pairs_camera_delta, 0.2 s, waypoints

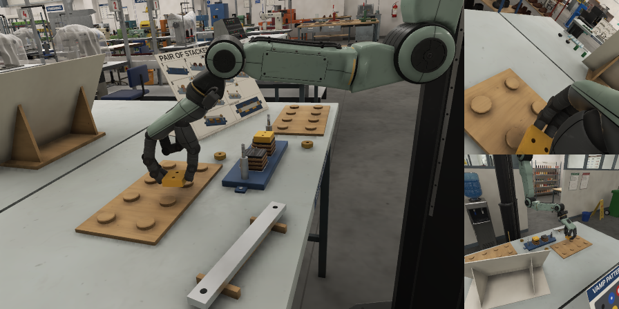R -120 40 732, 7 92 37, -98 0 18, 39, tips 20 27 148, 31 85 150, 8 85 149, -13 49 73. Base. Camera 368, -7 -92 -38

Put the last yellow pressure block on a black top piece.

position x=+71 y=-50 z=+60 rotation rx=+0.3 ry=+4.0 rz=+1.7 grip=-14 thumb thumb_x=+1 thumb_y=+14 thumb_z=-3 index index_x=-1 index_y=-8 index_z=-2 middle middle_x=+0 middle_y=-7 middle_z=-2 ring ring_x=+0 ring_y=+2 ring_z=-4 | base forward=+1 left=+0 turn_left=+0.1
